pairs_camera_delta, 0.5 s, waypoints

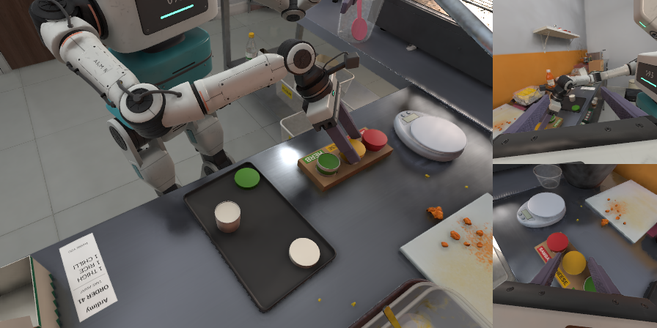R 250 -43 727, 60 64 48, -26 73 -63, 67. L 158 -377 709, -51 72 -47, -86 -41 30, 128. Base. Camera 580, 1 -65 -76

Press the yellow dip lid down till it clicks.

R: position x=+2 y=-11 z=-14 | base forward=+0 left=+0 turn_left=+0.0
